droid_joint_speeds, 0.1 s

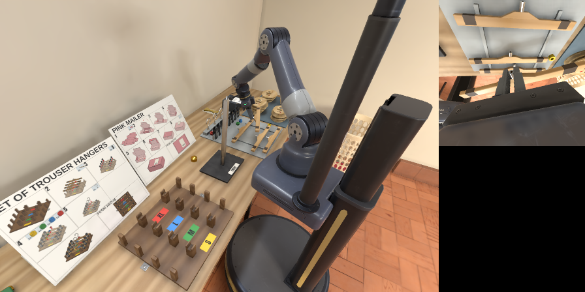R joints 21 55 76 -20 66 134, 468 -230 148, -34 -21 -92, 58 -82 -3, 11. Torso joints 544. Base. Camera -172 708 776, 55 -58 -60, -71 -71 4

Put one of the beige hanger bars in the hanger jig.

[-0.19, -0.53, 0.45, -0.31, 0.05, -0.87, 1.00, 0.001, 0.000, 0.000, 0.00]
